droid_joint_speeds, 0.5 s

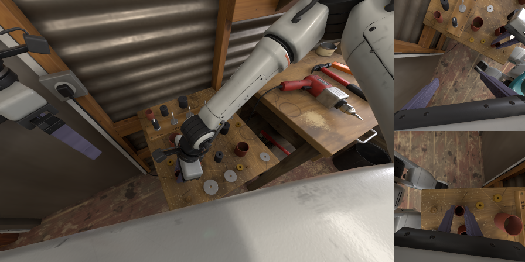R joints 111 8 -132 121 -95 31 15, 297 19 787, -2 27 -96, 100 9 0, 30. L joints 99 60 -80 121 -76 104 -157, 370 250 989, 0 0 -100, -64 -77 0, 128. Torso joints 318. Base. Head -12 55. Camera 141 -15 1276, 56 -12 -82, -21 -98 0

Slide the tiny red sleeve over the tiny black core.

[0.05, 0.09, 0.17, -0.21, 0.50, 0.18, -0.44, 0.79, 0.00, 0.00, 0.00, 0.00, 0.00, 0.00, 0.00, 0.00, 0.000, 0.000, 0.000, 0.000, 0.00, 0.00]
